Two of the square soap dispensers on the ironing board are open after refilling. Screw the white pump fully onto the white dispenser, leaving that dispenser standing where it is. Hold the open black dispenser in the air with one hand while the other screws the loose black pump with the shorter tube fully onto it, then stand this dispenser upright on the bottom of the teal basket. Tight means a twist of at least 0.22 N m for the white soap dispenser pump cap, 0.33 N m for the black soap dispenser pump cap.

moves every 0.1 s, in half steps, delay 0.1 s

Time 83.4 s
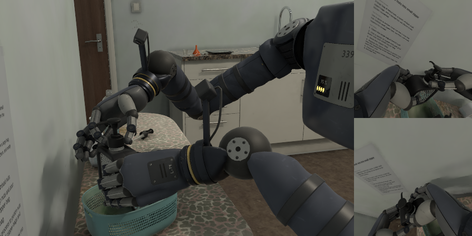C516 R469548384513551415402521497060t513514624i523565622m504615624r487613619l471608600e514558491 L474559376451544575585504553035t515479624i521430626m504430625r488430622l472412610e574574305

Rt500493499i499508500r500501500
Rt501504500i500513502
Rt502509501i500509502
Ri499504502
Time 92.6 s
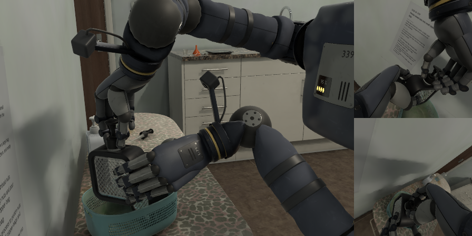C516 R471547382500600500434500575022t517529624i521569626m504564625r488560622l472562609e501493441 L476560378420544541547504588035t515479624i521429626m505430625r488431622l472412610e571588333

Rt500497500i499503500m500503500r500504500l500504500
Rt500497500i500504500m500504500r500505500l500505500
Rt499490500i501507500m500509500r500513500l500511500
Rt499489500i501504500r500510500l500511500
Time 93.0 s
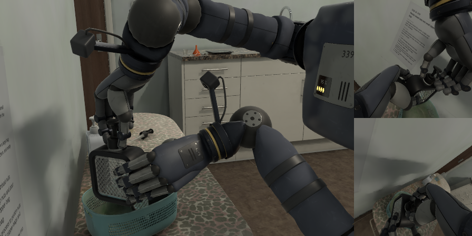C516 R471546382500600500434500575033t516524624i520574626m504570625r488568622l472569609e501493441 L477560378420544541547504588035t515479624i521430626m505430625r488430622l472412610e571588333

Rt499494500i501501500r500508500
Rt499499500
R500494500e504486498
R497462499t500501500e512464496
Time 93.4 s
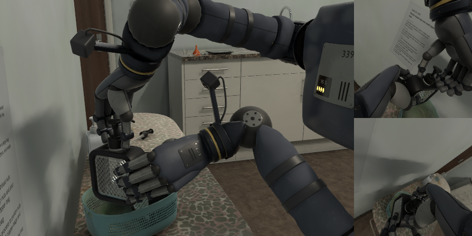C516 R471546382500600500434500575042t515518625i521575626m504575625r488575622l472577609e501491441 L477560378420544541547504588035t514479624i521430626m505430625r488430622l472412610e571587333

R496430497502494499500t500501500e517450498
R499432498502468499500e518438518
R499454498500440500500e514438545
R499478503500418500500e501462572 L501498502
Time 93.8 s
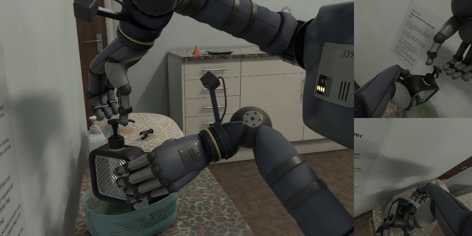C516 R470534381500600501418500558041t515519625i521575626m504575625r488576622l472577609e505479445 L477560378420544541547504588035t514479624i521430626m505430625r488430622l472412610e571587333

R501492502499406498500e487498588
R501500502499402498500
R501500502500400500500
R503500501500400500500
